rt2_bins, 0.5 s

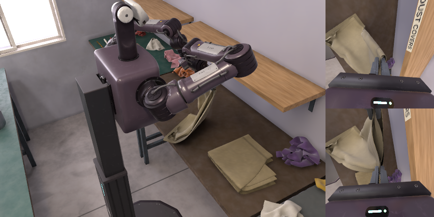R 454 14 361, 50 15 -86, 87 -14 48, 4. L 474 157 363, 45 -21 -87, 87 -14 48, 7. Base. Camera -278 -1021 1176, 33 73 -59, 89 -45 -7

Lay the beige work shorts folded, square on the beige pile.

0 142 131 180 121 99 144 255 130 133 179 119 98 141 238 128 128 128
